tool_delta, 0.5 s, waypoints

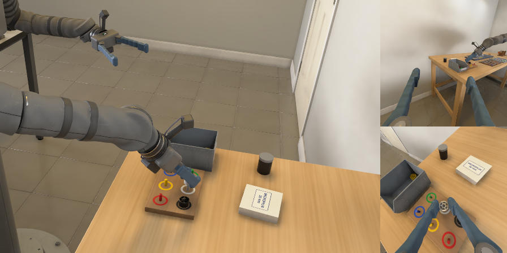R 47 632 797, 53 77 37, 57 0 -82, 23. L -165 536 1333, 74 7 -67, -68 12 -73, 124. Camera 690, 4 52 85, 100 -8 0

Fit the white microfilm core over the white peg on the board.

R496499502501500499491
